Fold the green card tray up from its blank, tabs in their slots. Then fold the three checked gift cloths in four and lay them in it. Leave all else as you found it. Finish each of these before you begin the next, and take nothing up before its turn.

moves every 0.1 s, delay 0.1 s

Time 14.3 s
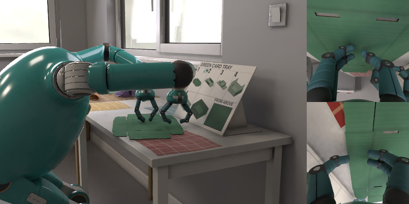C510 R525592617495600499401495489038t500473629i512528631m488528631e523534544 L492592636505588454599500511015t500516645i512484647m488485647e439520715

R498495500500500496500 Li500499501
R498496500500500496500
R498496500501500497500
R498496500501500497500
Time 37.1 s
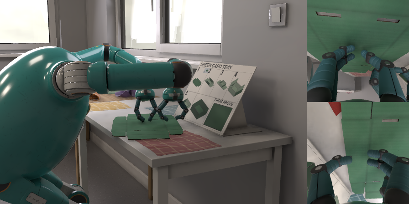C510 R522590622499600500401499489031t500480626i512528631m488528631e523535548 L492592636504588453599501511014t500516645i512485647m488485647e439520715

Rt500492503
hold
Rt500493503i500507504m500507504
R503501500500501501500t500491507i500509507m500509507
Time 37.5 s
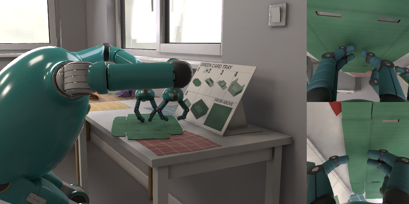C510 R522590622499600500401499489039t500472629i512528631m488528631e523535548 L492592635504588454599501511014t500516645i512485646m488485647e439520715

R504502500500501502500
R504502501499502503500 Li500502503
R504502501499502503500
R504502501500501503500
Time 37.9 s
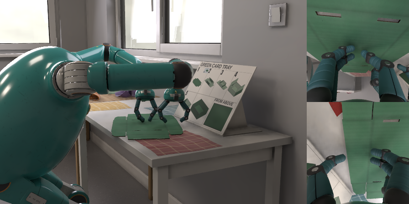C510 R523590622497600500400497491057t500463635i512537637m488537637e523535548 L492592635504588454599501511014t500516645i512485646m488485647e439520715

R504503501500501503500
R504503501t500499500
R503502501499501501500
hold
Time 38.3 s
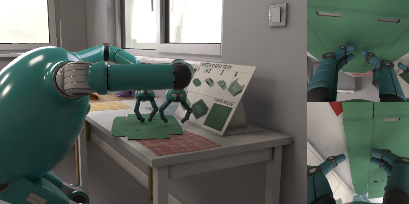C510 R524591622493600500401493492057t500463636i512537637m488537637e522536549 L492592636504588454599501511014t500516645i512485646m488485647e439520715

R502501501500500501500
hold
hold
R501501500
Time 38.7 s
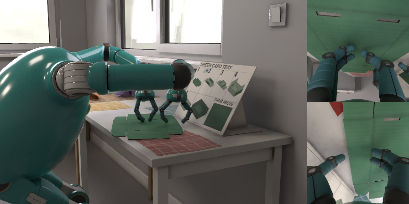C510 R524591623492600499401492493058t500462636i512537637m488537637e522536549 L492592636504588454599501511014t500516645i512485646m488485647e439520715

hold
R501501500500500501500
R501501501500500504500
R501502501499500507500
R500502501499500508500
R500502500499500508500
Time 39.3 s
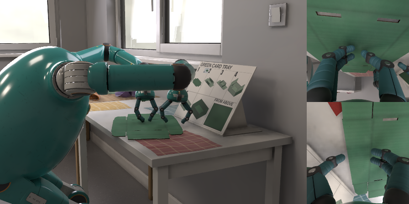C510 R524591623487599499401487493058t500462636i512537637m488537637e522537550 L492592636504588454599501511014t500516645i512485646m488485647e439520715

R500502500499500508500
R500502501499500506500
hold
hold
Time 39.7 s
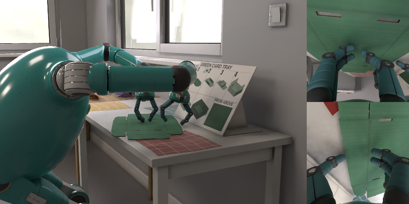C510 R523591623476597498403476493058t500462636i512537637m488537637e522539551 L492592636504588454599501511014t500516645i512485646m488485647e439520715

R502501500
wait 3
R501502501
R501503501
R501504500
R502503500
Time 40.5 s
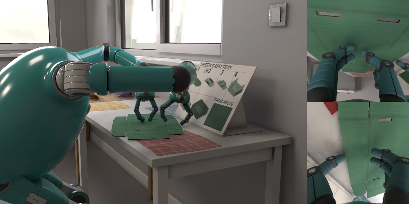C510 R523591623476597497403476493058t500462636i512537637m488537637e522539551 L492592636504588454599501511014t500516645i512485646m488485647e439520715

R502503500
R501503501
R501503501
R501504500
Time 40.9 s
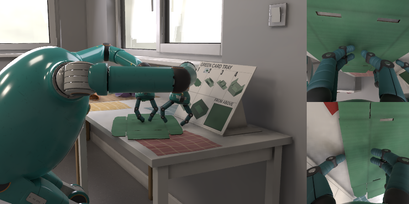C510 R523592623476597497403476493058t500462636i512537637m488537637e522539551 L492592636504588454599501511014t500516645i512485646m488485647e439520715

Li500501503
R501503500
hold
hold
Rt500499501 Li500501502
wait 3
R500503500
R499503500
Rt500499501
R499503500t500499501
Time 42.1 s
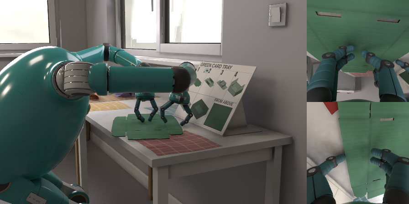C510 R523592623477597498403477493058t500462636i512537637m488537637e522539551 L492592636504588454599501511014t500516645i512485646m488485647e439520715

R499503500
R499503500
R499504500
R499503500
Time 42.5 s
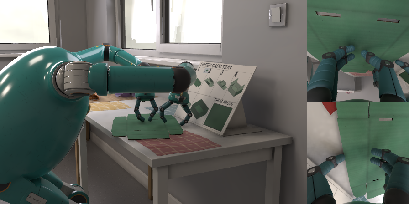C510 R522592623477597498403477493058t500462636i512537637m488537637e522539551 L492592636504588454599501511014t500516645i512485646m488485647e439520715

R498503500
hold
R498504500
Rt500501501
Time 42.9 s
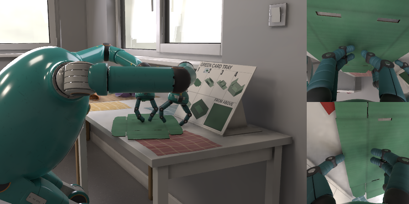C510 R522592623477597498403477493059t500461636i512537637m488537637e522539551 L492592636504588454599501511014t500516645i512485646m488485647e439520715

R499503500
Rt500502501
Rt500503500
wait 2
Rt500504500 Li500501503
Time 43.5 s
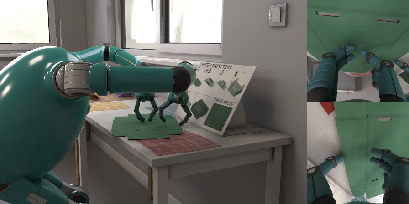C510 R521592623477597498403477493059t500460637i512537637m488537637e522539551 L492592636504588454599501511014t500516645i512485646m488485647e439520715

R499503500
R498503500t500503500
hold
R498504500
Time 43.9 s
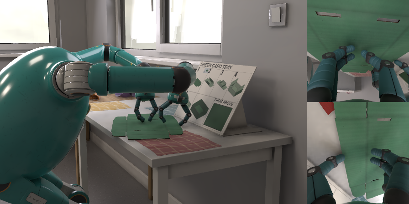C510 R521592622477597498403477493059t500461637i512537637m488537637e522539551 L492592636504588454599501511014t500516645i512485647m488485647e439520715

R497503500
Rt500504499
R497504500
hold
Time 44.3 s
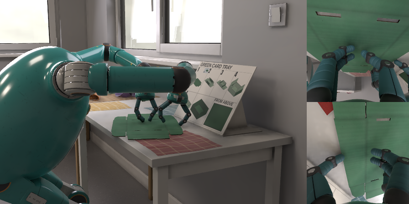C510 R521592622478597498403477493060t500460636i512537637m488537637e522539551 L492592636504588454599501511014t500516645i512485647m488485647e439520715

R498503500t500506499
Rt500507499
hold
Li500501502
Rt500508499
hold
R498502500
R498501500t500509499
R497500500
R498499500
R498499500t500510498
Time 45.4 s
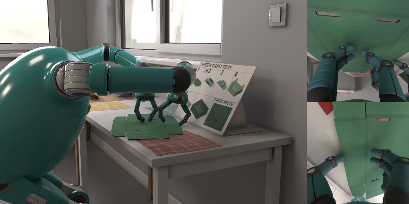C510 R521592622477597498403477493060t500460637i512537637m488537637e522539550 L492592636504588454599501511015t500516645i512484646m488485647e439520715

R498499500
R498498500t500510498 Li500502503
R498498500
R498499500t500511497
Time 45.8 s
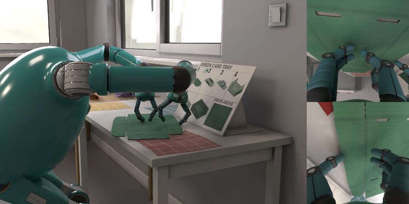C510 R521591622477597498403477493060t500460637i512537637m488537637e522539551 L492592636504588454599501511015t500516645i512484646m488485647e439520715

Li500502502
hold
Rt500511497
Rt500512497
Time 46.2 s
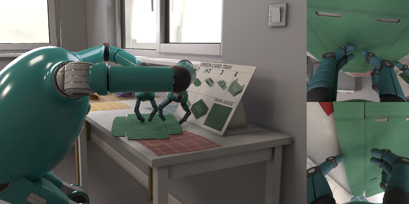C510 R521590622477597498403477493059t500461637i512537637m488537637e522539551 L492592636504588454599501511014t500516645i512484647m488485647e439520715

R497499500
R497497500
R497496500
R497496500
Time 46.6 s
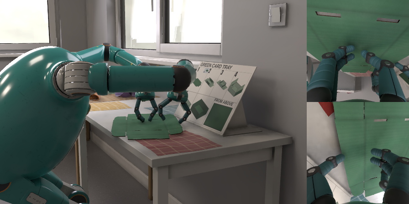C510 R521589622477597498403477493059t500461637i512537637m488537637e522538551 L492592636504588453599501511014t500516645i512484647m488485647e439520715

R497496500
R496496500
R496496500 Li500503502
R496495500
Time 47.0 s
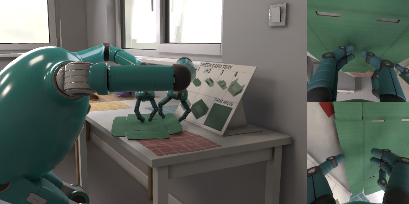C510 R520587622477597498403477493059t500461637i512537637m488537637e522537550 L492592636504588454599501511014t500516645i512484646m488485647e439520715

Rt500505499
R501499501t500494502
Rt500491502
Li500502502
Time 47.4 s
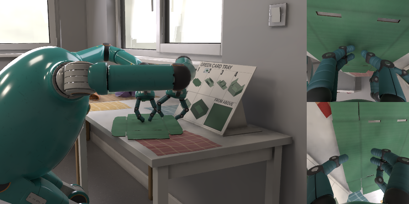C510 R519586622476597497403476493052t500468635i512537637m488537637e522537550 L492592636504588454599501511014t500516645i512485646m488485647e439520715

hold
R502502501t500497502i500502502m500502502 L502512502
R504502502 L502510502
R505502503500500499500 L501508503
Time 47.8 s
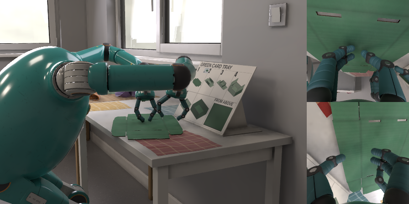C510 R519586622476597497403476493059t500462637i512538638m488538638e522537551 L492592636504588454599501511014t500516645i512485647m488485647e439520715

R506503504 L501505504
R506504504500500499500 L500502504
R505504503500500498500 L500499505
R504504503 L499496504
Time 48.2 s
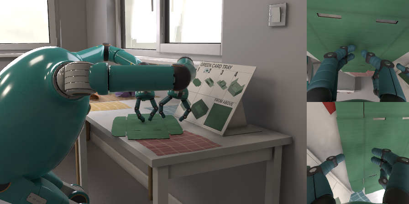C510 R522587624478597497403478493061t500461638i512539639m488539639e522537552 L492592637505588454599501511013t500516645i512487648m488485647e438520715

R503505502 L499493503i500499499
R502506502 L499492502
R502507502 L499492502
R501507501 L499493502i500498499
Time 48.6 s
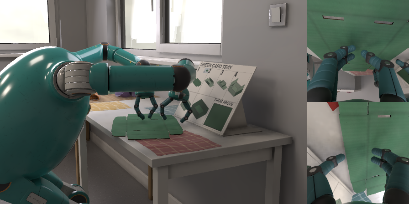C510 R523589625479598497403479493061t500461638i512539639m488539639e522538553 L492589638505588454599500511014t500516645i512486647m488485647e437519716

R501506500 L499494502
R500504500
R500502501 L500499500
L500500500
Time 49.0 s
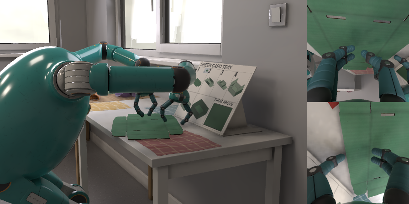C510 R523591625479598497403479493061t500461638i512539639m488539639e522539553 L491587639505588454599500511014t500516645i512485647m488485647e435518716

hold
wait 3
R499500499
hold
hold
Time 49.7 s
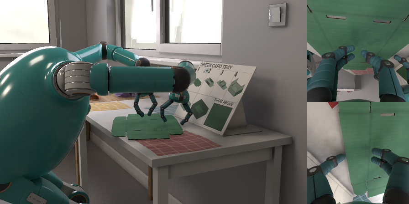C510 R523591625479598497403479493061t500461638i512539639m488539639e522539553 L491587639505588454599500511014t500516645i512485647m488485647e435518716

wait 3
R500501501
hold
R500501500
hold
hold
R500501500
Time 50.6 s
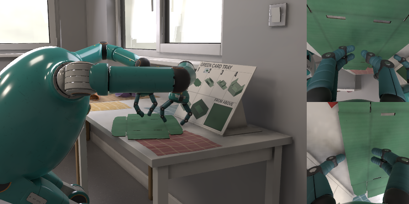C510 R523592625479598497403479493061t500461638i512539639m488539639e522539553 L491587639505588454599500511014t500516645i512485647m488485647e435518716

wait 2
Rt500499500
R498501500
R496501500
R495501499
R495500499
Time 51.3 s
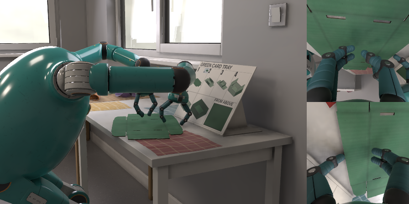C510 R522592625479598498402479493062t500460638i512539639m488539639e522539553 L491587638505588454599500511014t500516645i512485647m488485647e435518716

R495500500
R495501500t500500501
R495501500
R495501499
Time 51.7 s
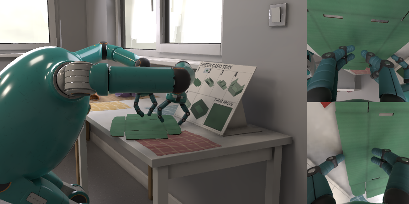C510 R520592625479598498402479493062t500460638i512539639m488539639e522540553 L491587639505588454599500511014t500516645i512485647m488485647e435518716

R495501499
R495501500t500501500
R495501500
R495500500
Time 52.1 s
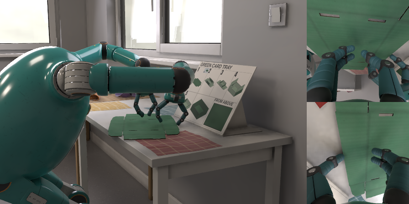C510 R518592625479598498402479493062t500460638i512539639m488539639e522540552 L491587638505588454599500511014t500516645i512485647m488485647e435518716

R495500499t500501500
R495501499
R495501500
R496501500t500501500
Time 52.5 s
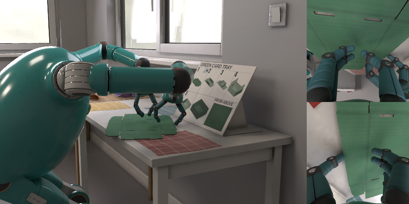C510 R516592624479598498402479493062t500460638i512539639m488539639e522540552 L491587638505588454599500511014t500516645i512485647m488485647e435518716

R495501500
R495500499t500502500
hold
hold
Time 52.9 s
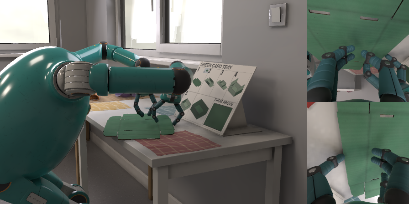C510 R514592624479598497402479493061t500461638i512539639m488539639e522540552 L491587639505588454599500511014t500516645i512485647m488485647e435518716

Rt500499500
Rt500499500
R500499499
R498494495501501498500
R496489491501502495500
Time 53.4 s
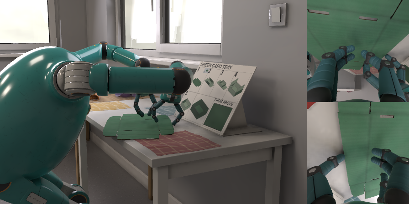C510 R514591624479598498402479493061t500461638i512539639m488539639e522540551 L491587639505588454599500511014t500516645i512485647m488485647e435518716

R492486490501502494500
R487486490501502494500
R483488490501501494500
R480489490500500494500
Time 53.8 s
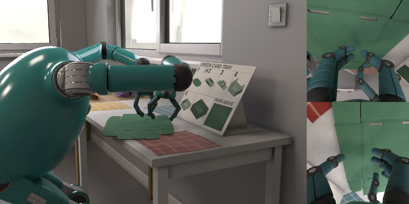C510 R510586620488599500401488496061t500461638i512539639m488539639e523537546 L491587639505588453599500511014t500516645i512485647m488485647e435518716

R477491490500500494500
R475493490500500494500
R477496491500500495500
R480498492500500497500e499493502
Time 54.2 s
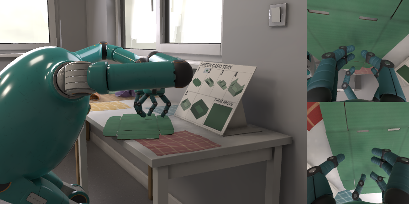C510 R500582615498600501400498496061t500461638i512539639m488539639e523533544 L491587639505588453599500511014t500516645i512485647m488485647e435518716

R488499495
hold
hold
hold
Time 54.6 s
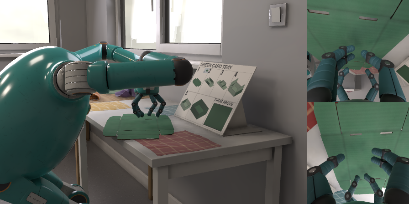C510 R496582614500600501400500496061t500461638i512539639m488539639e523531544 L491587639505588454599500511014t500516645i512485647m488485647e435518716

L501500501
L503500501 B497500500
L506500502 B494500500
L507499503 B491500500
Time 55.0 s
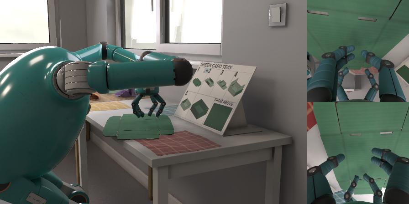C510 R495582613499600500400499496061t500461638i512539639m488539639e523532544 L492587639505588453599500511014t500516645i512485647m488485647e435518716

R499500500500500499500 L509499504 B489500500
L511500504 B488500500
L513500505 B486500500
L514500506 B485500500
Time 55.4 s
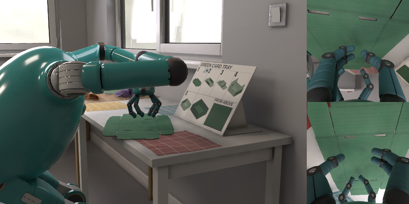C510 R491582612500600500400500496061t500461638i512539639m488539639e518532543 L492587639505588453599500511014t500516645i512485647m488485647e433519714

L513500505 B485500500
L512500504 B486500500
L511500505 B488500500
L510500504 B490500500
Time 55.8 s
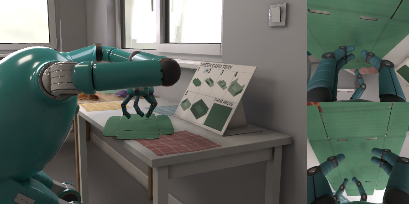C510 R485582609500600500400500496061t500461638i512539639m488539639e512531540 L491587638505588454599500511014t500516645i512485647m488485647e430520710

L508500503 B492500500
L505500502 B494500500
L503500502
hold
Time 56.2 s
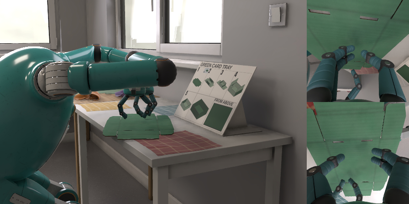C510 R482582608500600500400500496061t500461638i512539639m488539639e509531539 L491587638505588454599500511014t500516645i512485647m488485647e428521708

hold
hold
hold
R493499500500500498500
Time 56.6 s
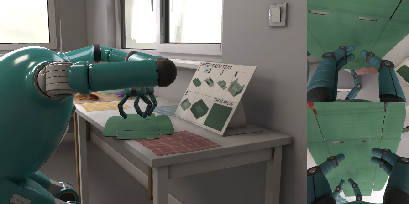C510 R482582608500600500400500496061t500461638i512539639m488539639e509531539 L491587639505588454599500511014t500516645i512485647m488485647e428521708

R487499500500500497500 L500501500
R483499500500500496500 L499501500500501500500
R481499500500500495500 L499502500
R479498500500500495500 L499502500500501500500
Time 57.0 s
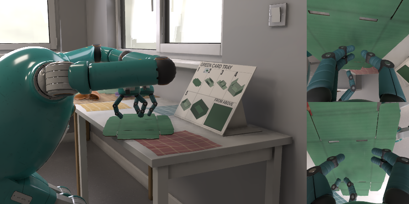C510 R476582608505600501400505496061t500461638i512539639m488539639e509531542 L491587639505588454599500510014t500516645i512485647m488485647e428521708

R478498500500500495500 L499502500500501500500
R478499500500500494500 L499502500500501500500
R479499500500500493500 L499502500500502500500
R480500500500500494500
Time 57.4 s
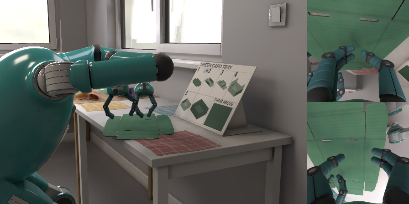C510 R467581608514599501401514496061t500461638i512539639m488539639e507528550 L491588639504588453600500509014t500516645i512485647m488485647e428521708

R480500500500500494500 L499501500500501500500
R482500499500500493500e491489523 L499502500500501500500
R483500500500500493500e491483521 L499502500500501500500
R485503500500500494500e489482520 L499502500500501500500
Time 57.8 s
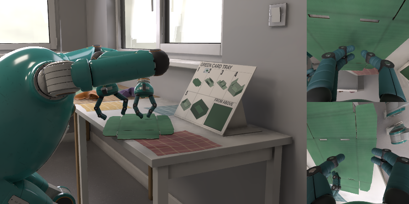C510 R459581608524597501403524496061t500461638i512539639m488539639e504525560 L490589639503588453600500507014t500516645i512485647m488485647e428522708

R487506499500500494500e489485519 L499502500500501500500
R489509499500500494500 L499502500500501500500
R491512499500500495500 L499502500500501500500
R493511500501500495500 L500501500500501500500
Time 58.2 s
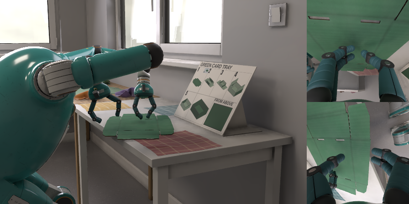C510 R454584608533594501406533496061t500461638i512539639m488539639e499519568 L490589639502588453600500505014t500516645i512485647m488485647e428522708

R495510500501500496500 L500501499500501500500
R497506500
hold
L500500500
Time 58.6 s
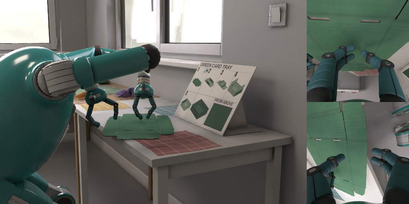C510 R453588608537593502407537497061t500461638i512539639m488539639e496520574 L490590638502588453600500504014t500516645i512485647m488485647e428523708

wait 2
L500502500
L500504500
L500505500
L500505500
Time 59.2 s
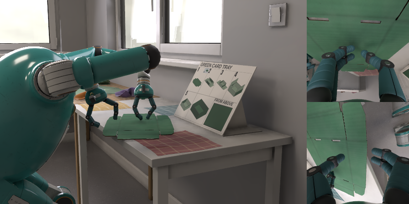C510 R453588608537593502407537497061t500461638i512539639m488539639e496521574 L490591638502588453600500504014t500516645i512485647m488485647e428523708

L500505500
L500505500
L500505500
R500500500 L500506501
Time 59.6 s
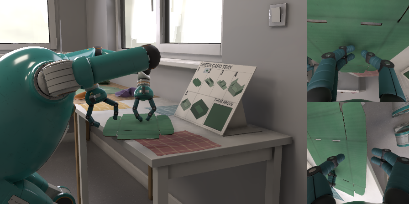C510 R452587608537593502407537497061t500461638i512539639m488539639e496521574 L490592638502588453600500504014t500516645i512485646m488485647e429524708

Li500500501
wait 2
R500503498 L500506501i500500502
R500506496499500500500
R501508495
